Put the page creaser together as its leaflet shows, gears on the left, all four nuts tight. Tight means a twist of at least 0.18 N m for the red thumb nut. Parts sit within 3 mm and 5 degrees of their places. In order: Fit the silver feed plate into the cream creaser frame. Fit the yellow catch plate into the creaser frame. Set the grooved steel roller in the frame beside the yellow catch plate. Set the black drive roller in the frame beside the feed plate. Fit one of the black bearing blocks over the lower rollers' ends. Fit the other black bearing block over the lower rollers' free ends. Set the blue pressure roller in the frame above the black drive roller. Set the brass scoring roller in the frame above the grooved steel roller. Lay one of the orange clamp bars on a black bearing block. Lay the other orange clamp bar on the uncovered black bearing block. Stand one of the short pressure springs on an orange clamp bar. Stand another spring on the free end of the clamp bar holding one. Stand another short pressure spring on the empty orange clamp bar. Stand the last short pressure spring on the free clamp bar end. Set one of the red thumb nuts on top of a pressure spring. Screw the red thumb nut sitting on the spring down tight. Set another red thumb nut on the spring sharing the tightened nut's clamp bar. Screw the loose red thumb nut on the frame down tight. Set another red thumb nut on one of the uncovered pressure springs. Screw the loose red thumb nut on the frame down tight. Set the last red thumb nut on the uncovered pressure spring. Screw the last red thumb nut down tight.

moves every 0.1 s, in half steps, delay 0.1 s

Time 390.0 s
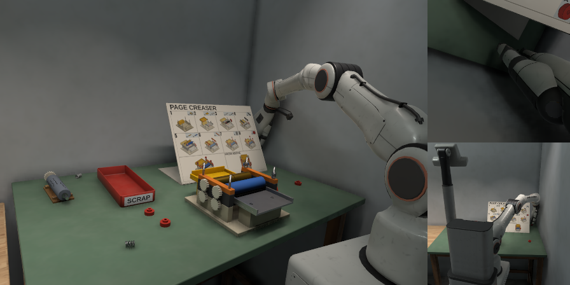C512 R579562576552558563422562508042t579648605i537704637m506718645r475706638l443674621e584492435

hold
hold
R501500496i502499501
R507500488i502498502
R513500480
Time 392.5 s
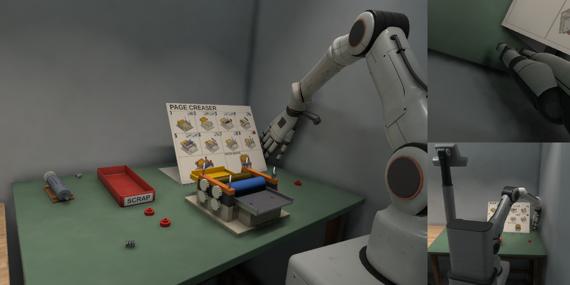C512 R598561550553558563422562509042t579648605i538704637m506718645r475706638l443674621e593465415

R518500474
R520500475i502499501
R520500475
R518500474
R517500475
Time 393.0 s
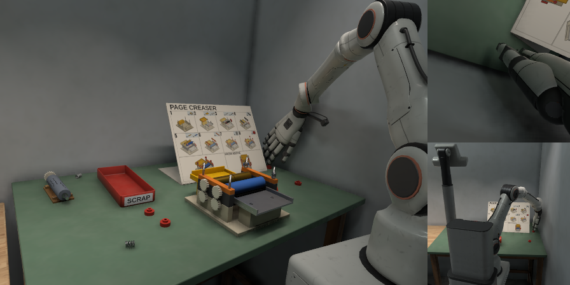C512 R603561544553558562422562509042t579648605i538704638m506718645r475706638l443674621e595461410

R517500475
R517500472
R515500471
R514500473
R512500471
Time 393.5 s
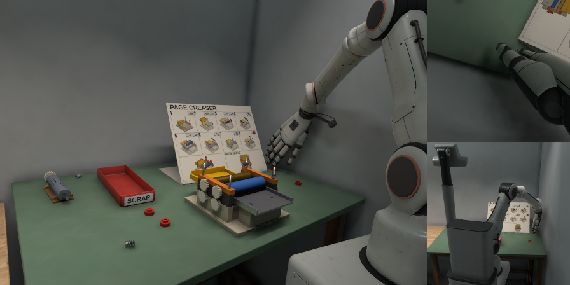C512 R606561537553558563422562509042t579648605i538703638m506718645r475706638l443674621e596457405

R511500470
R506500469
R503500470
R501500470
R499500469
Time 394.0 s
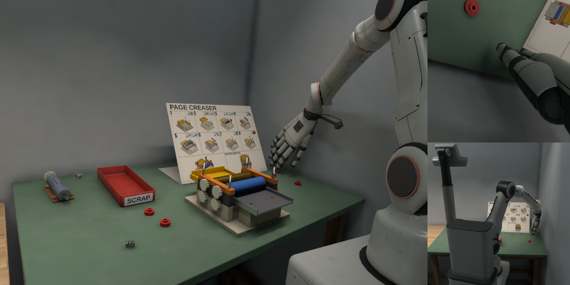C512 R608561529553557563422562509041t579648605i538703638m506718645r475706638l443674621e597454399

R496500469i503501499
R492500471
R489500471i504501499
R488502470500500497500
R487502472
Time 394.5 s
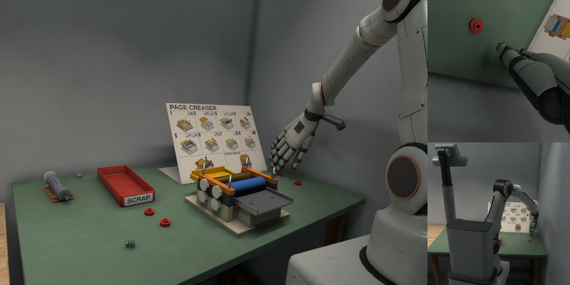C512 R606561521553557562422562509041t579648605i538703638m506718645r475706638l443674621e596451393

R485500473
R485500473i503502498
R485502473
R484502475i503502497
R484500478i503502498
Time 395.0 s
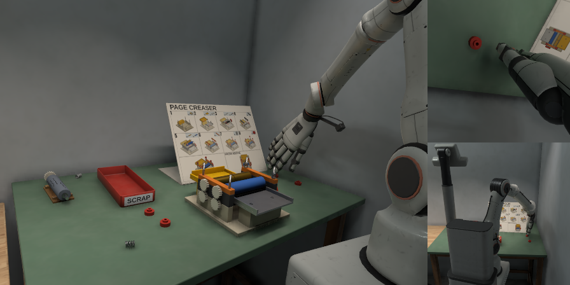C512 R602561514553557562422562509042t579648605i538704637m506718645r475706638l443674621e595448387

R486500479
R493500487i501500500
Ri497498502
hold
Ri498499501
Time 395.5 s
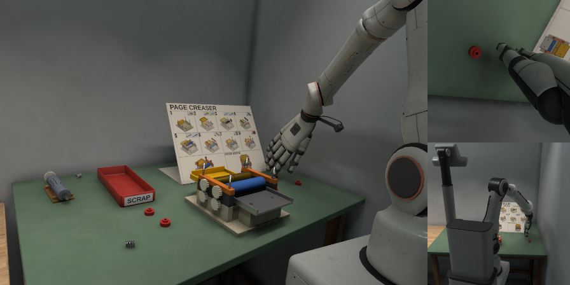C512 R599561511553557562423563509042t579648605i539704637m506718645r475706638l443674621e595447384

R501496498
R500482497
R498466496
R490454490
R483448479
R475440468
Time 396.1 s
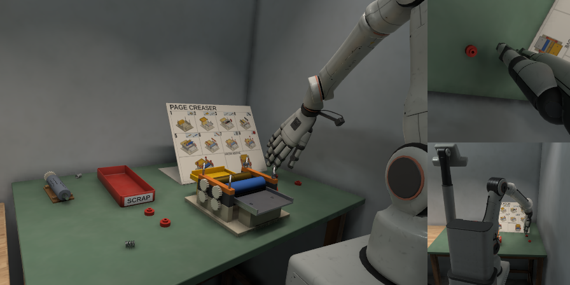C512 R598555510553557563423563508042t579648605i538704637m506718645r475706638l443674621e595446380

R470434461
R473446466
R481464475
R491482488
hold
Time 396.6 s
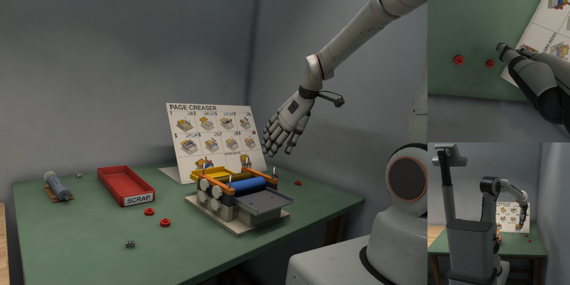C512 R591541502553557563423563508042t579648605i538704637m506718645r475706638l443674621e595444367

hold
hold
hold
Rt514490506i497493508m500489511r500497503
Rt531455528i491480520m499437534r501470523l501489511
Rt519413554i486459532m500372513r505396527l508443527
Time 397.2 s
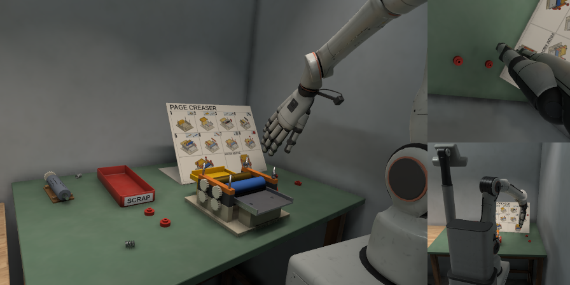C512 R591540502554557562423563509042t580647606i538703638m506717645r475706638l443674621e595444367

Rt472382563i487457528m503366457r510361477l521394502
Rt416383542m504416428r509393435l523401458
Rt429424517i497483507r505458437l506443440
Rt455462498l507487464
Rt485487496m500500496r501499491l506499491
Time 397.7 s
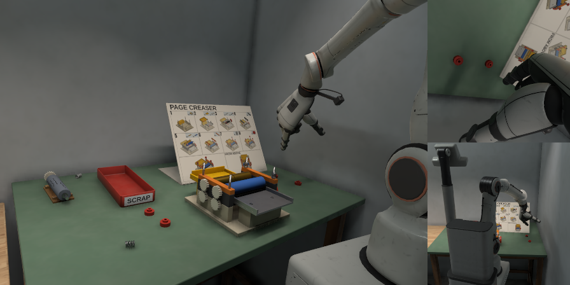C512 R591540502554557563423563509089t537497679i522652675m509562610r485557605l465556599e595444367

Rr500501493l503501495
Rm500500499r500501495
Rl501500497
Rl501500499
hold
hold
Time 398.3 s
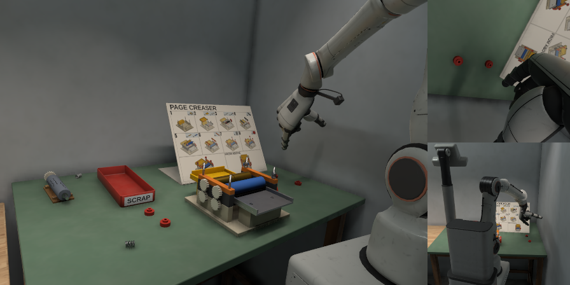C512 R591540502554557562423563509099t522484675i521649676m509562605r486557594l470556585e595444367

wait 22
R482500484500500503500t499505502i500494502
R465504467501500506500t499513502i500487502
R444506451502500507500t500517501i500483501
R427508443503500510500i500488500
R417506440503500512500t500509500i500490500
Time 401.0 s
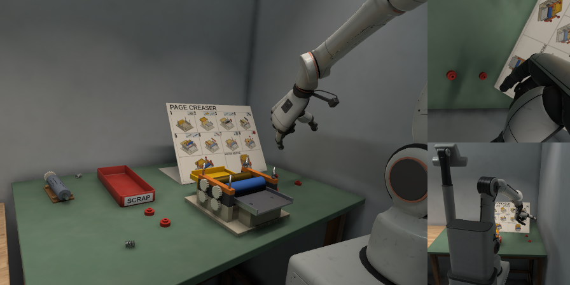C512 R581541494551558563420560509076t521500677i521632678m509562605r486557594l470556585e595443362

R414508441502500514500t500510500i500488500
R411508446500500513500t500514500i500488500
R408508449501500511500i500489500
R407508453501500511500t500509499i500488490
R408510456500500513500t500509494i500488485
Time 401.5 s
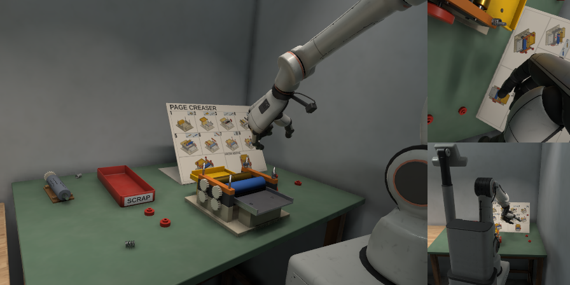C512 R558543481546561564415552512053t522515677i521617678m509562605r486557594l470556585e598443354

R405510462502500514500t500510487i502489481
R403510462503498512500t500509485i502490488
R403510465501498511500t500503492i502490494
R401510468500498513500t501505490i501491498
R399512470500498513500t502510493
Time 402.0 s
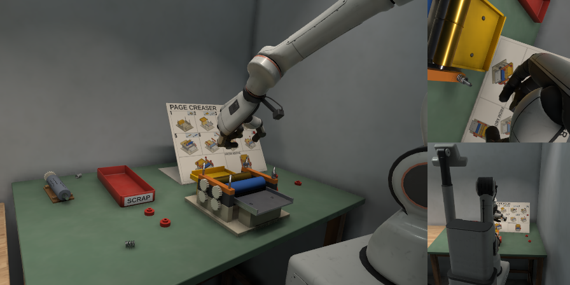C512 R528546469539564566410542513029t522529662i524595657m509562605r486557594l470556585e596443357

R400512473503500512500t502511494
R402512477503500512500t501509498i500498500
R399512477503498512500
R399512480501498511500t500497499i501496499r500500499l500500499
R399514483501498511500t500501498i501492497m500500497r500500496l500500497
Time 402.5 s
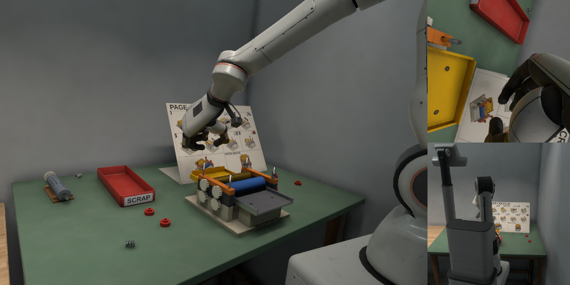C512 R500550462533567567406532514014t524541654i524591657m509562605r486557594l470556585e585444365

R400516485503498512500t501501500i500500501m500500501r501500500l501500500
R401516487504498511500t501504500i500499500m500500499r500500501l501500500
R399518490504498511500t500502501i499504501m500500502l500500502
R398518491503498512500t500501501
R399520493503498512500
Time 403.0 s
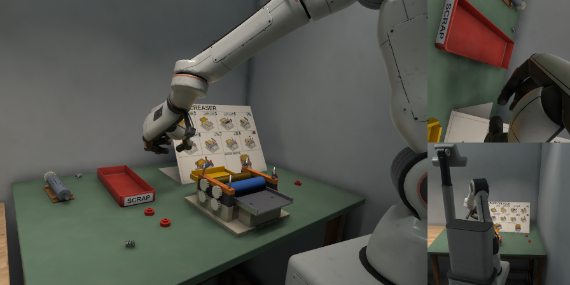C512 R471556459528568568404524515011t524543654i525589656m509561605r486557593l470556585e568449372

R401520494504498511500
R400522498503498510500
R399522500501498511500
R400524501503498512500
R402524502506496512500
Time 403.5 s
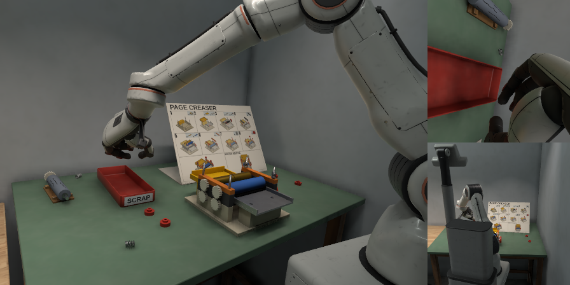C512 R442562457522569569403516516012t524543655i525590656m509561605r486557594l469556585e548460377

R401526504504496511500
R401528507504498511500
R403530508503498512500
R404530509503498512500
R407530512504498511500
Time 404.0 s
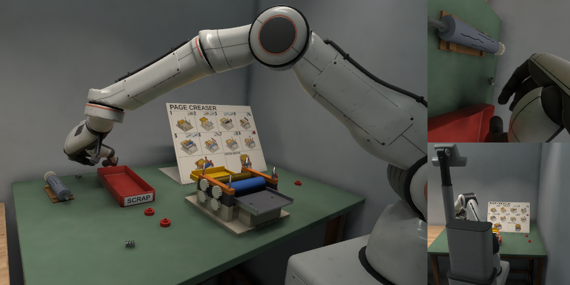C512 R414571458517569570402507516012t524543655i525590656m509561605r486557594l469556585e529479380

R412532512504498511500
R433524511
R455514508504496508500
R478504506
hold
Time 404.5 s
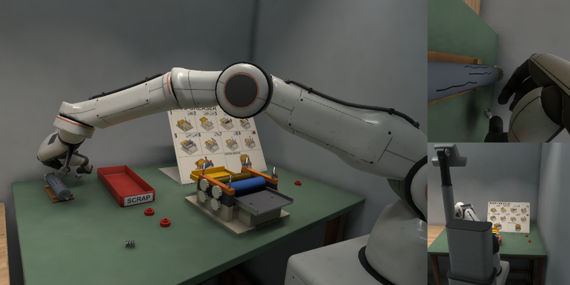C512 R395578461512569571401501516012t524543655i525590656m509561605r486557594l469556585e517502382

hold
hold
hold
hold
R503496502
hold
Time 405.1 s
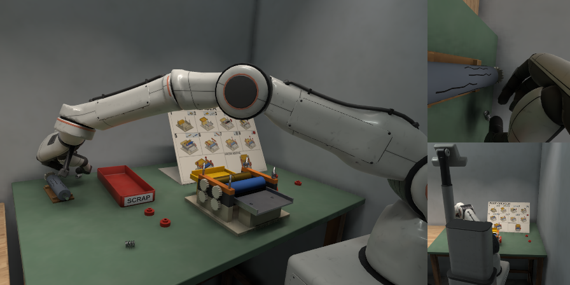C512 R395578461511569572401500515012t524543655i525590656m509561605r486557594l469556585e517503382

hold
R503496500
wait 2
R504494505503498500500t500501500
R503494512506496499500t500504499i500497499m500500498r500500499l501500498
R503494515504496501500t500502500i500498500m500501500r500500501l501500500
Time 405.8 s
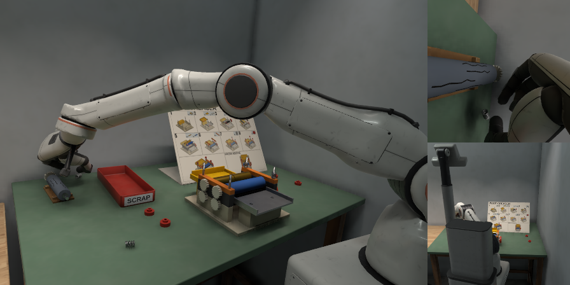C512 R395578463511567573401500514011t524543655i525590656m509561605r486557594l469556585e517503383

R503494512504496501500t500503499i500497499r500500499l501500499
Rt501507498i501494498m500500497r500501497l500500497
R504496501t500499500i500499500m500500501r500501500l500499500
Rt500503499i500496499m500500498r500500499l500500499
Rt499496502i499502502m500500503r500499502l500500502
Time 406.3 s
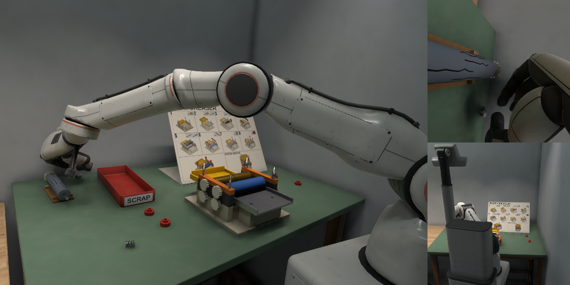C512 R395577465509566575401500512005t525548653i525586655m509562604r486558592l470555583e517502384

hold
Rt500497501r500500502
Ri500501500
hold
Rl501500500
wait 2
R503500500
R503504502
R504506505500498500500
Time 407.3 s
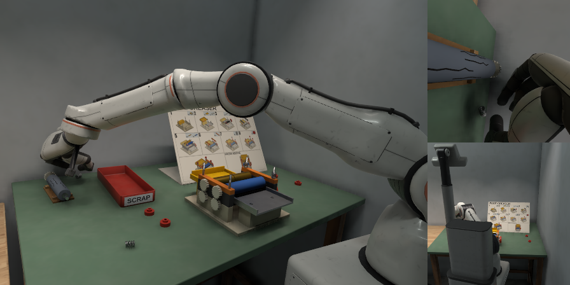C512 R395577465509566575401500512008t524545654i525588657m509562606r486557594l470556585e517502384

R505506506
R505506506500498500500
R504506505
R504504505500496500500
R504504505
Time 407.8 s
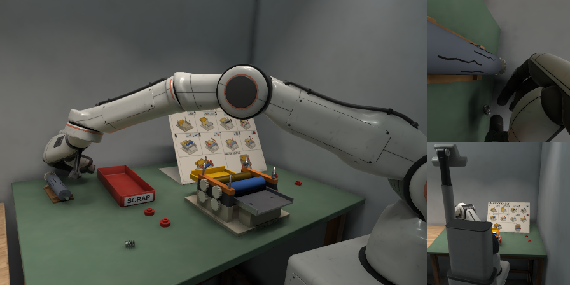C512 R395580467508566575401500510008t524545654i525588657m509562606r486557594l470556585e517503385

R504506505
R503508502
R503506502
R502506504
R502508504
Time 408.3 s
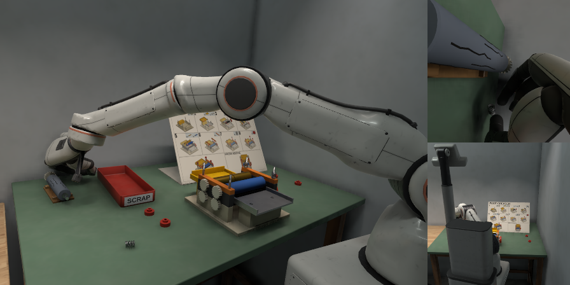C512 R396582468507566575400501509008t524545654i525588657m509562606r486557594l470556585e517504386

R505508504
hold
hold
hold
hold
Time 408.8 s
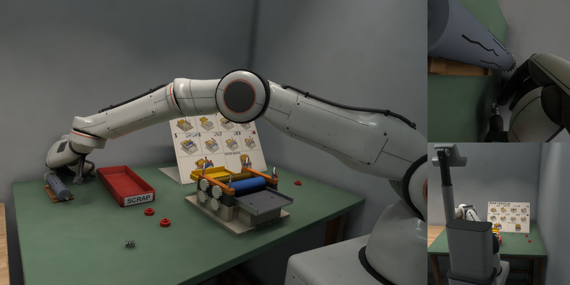C512 R396584469507566575400500509008t524545654i525588657m509562606r486557594l470556585e517505386

R503500500
hold
R503500500
hold
R502498497t500501500i500499500
Rt500505500i501495500
R503498500
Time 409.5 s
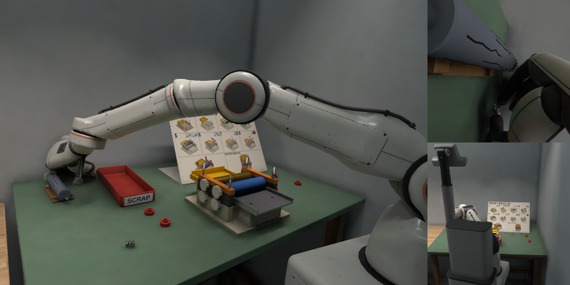C512 R396585469507566575400501509007t525546654i525588657m509562606r486557594l470556585e517505386

Rt500504500i501495500
R503498500t500503500i500495500
Ri500495500
Rt500503500i500495500
Rt500500499i500499499m500500499r500500499
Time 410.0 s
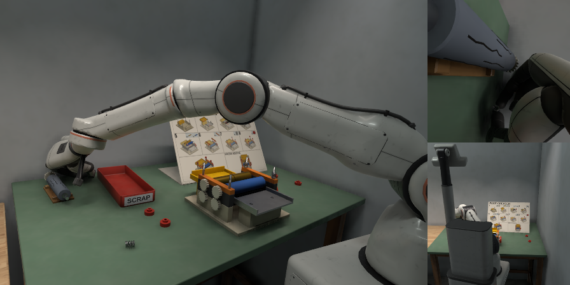C512 R396585469507566575400500509000t524551655i526581657m509562606r486557594l470556585e517506387

R503500500t501502498i501497497m500500496r500500496l500500497
Rt501503497i501496497m500499495l501500496
Rt501505498i501495498m500500495r500500496l501501496
Rm500500495r500500496l501501496
Rm500500495r500500496
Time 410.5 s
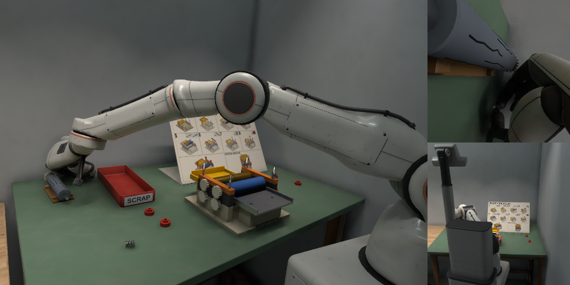C512 R396585469507566575400500509000t524551654i526579656m509561600r486557589l470556580e517506387

R503500500t501505498m500500496r500501496l500501497
Rm500500496r500501496l500501497
Rm500500496r499501496l500501497
Rm500500496r499501496l500501497
hold
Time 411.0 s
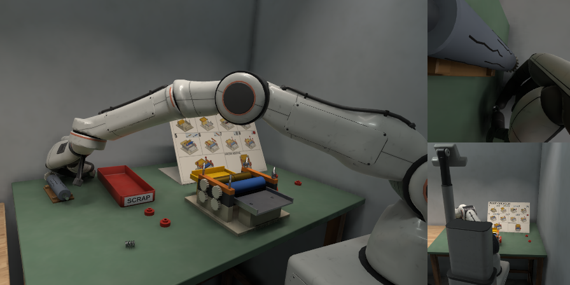C512 R396585469507566575400500509000t524551654i526579656m509561593r486558583l470558575e517506387

Rm500501498r500502498l500501498
R503496500
R502492497m500502498r500502498
R504486495
R503472490
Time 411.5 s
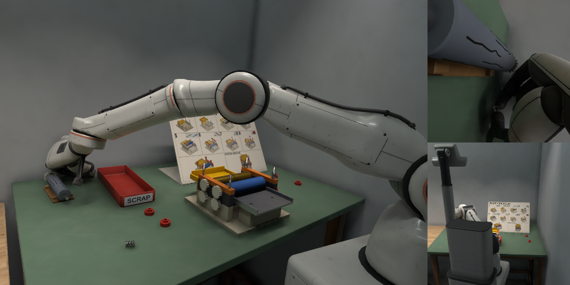C512 R396585469507566575400501509000t524551654i526579656m509563589r486560580l469559573e517506386

R502456481
R502450474494504505500
R507454475483512512500
R510462480476518517500
R512470484475520519500
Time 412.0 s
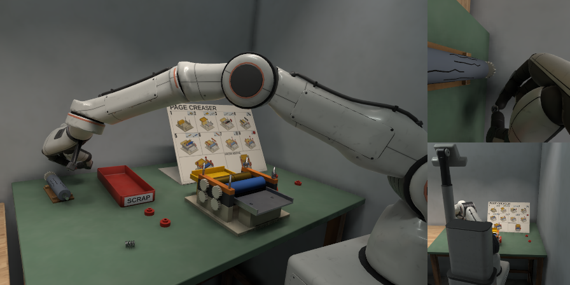C512 R396574463506572569401495515000t524551654i526579656m509564589r486560580l469559573e519498384

R513476487474520518500
R513474487474520518500
R514476488474520518500
R514476488475520519500
R514478488474520518500
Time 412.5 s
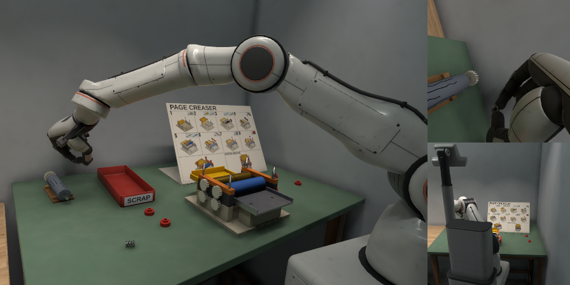C512 R399569459503587548408484536000t524551654i526579656m509564589r486560580l469559573e523490384

R514480488475520516500
R514480488475520516500
R515482487473520515500
R514480488473520515500
R515482487473522515500
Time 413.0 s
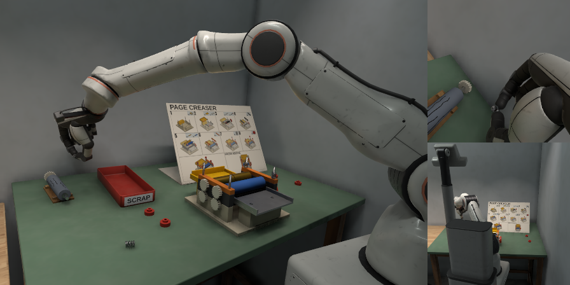C512 R401564454495597526420481557000t524551654i526579656m509564589r486560580l469559573e527484385

R515482487473522515500
R515484487475520513500
R514484488473520515500
R515486487475522513500
R515486487473522512500
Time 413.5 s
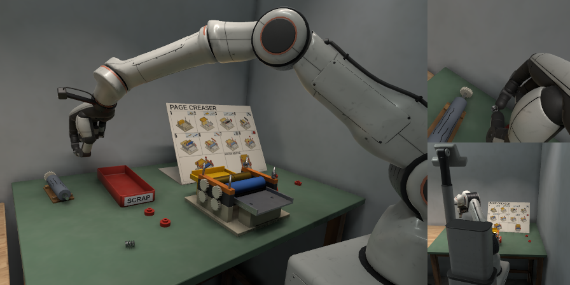C512 R404561450483599503437487576000t524551654i526579656m509564589r486560580l469559573e532478385

R517488485473522512500
R515488487473522512500
R515488487473522512500
R515488487473522512500
R517490485473522509500t501506498r499501499
